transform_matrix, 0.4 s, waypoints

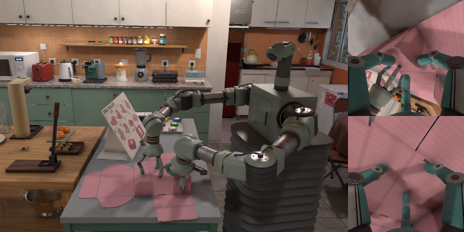R 585 -66 17, -1 0 -100, -100 -1 1, 82, tips 0 -49 146, 42 24 147, -42 25 147. L 494 104 72, -3 -53 -85, 3 85 -53, 45, tips 0 32 133, 26 -15 132, -26 -15 132. Base. Camera 719 1150 693, -18 -93 -31, -98 18 2
right matrix: 0.005 -1.000 -0.008 0.585 -1.000 -0.005 0.000 -0.066 0.000 0.008 -1.000 0.017; gripper: 0.082; thumb: 0.000 -0.049 0.146; index: 0.042 0.024 0.147; middle: -0.042 0.025 0.147
left matrix: -0.999 0.034 -0.025 0.494 0.042 0.849 -0.527 0.104 0.004 -0.527 -0.850 0.072; gripper: 0.045; thumb: 0.000 0.032 0.133; index: 0.026 -0.015 0.132; middle: -0.026 -0.015 0.132
base: 0.000 0.000 0.000

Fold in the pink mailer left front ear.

right matrix: 0.006 -1.000 -0.001 0.585 -1.000 -0.006 -0.001 -0.067 0.001 0.001 -1.000 0.007; gripper: 0.080; index: 0.038 0.023 0.147; middle: -0.043 0.026 0.148
left matrix: -0.999 0.035 -0.022 0.480 0.041 0.849 -0.527 0.054 0.001 -0.527 -0.850 0.071; gripper: 0.043; thumb: 0.000 0.029 0.132; index: 0.026 -0.015 0.133
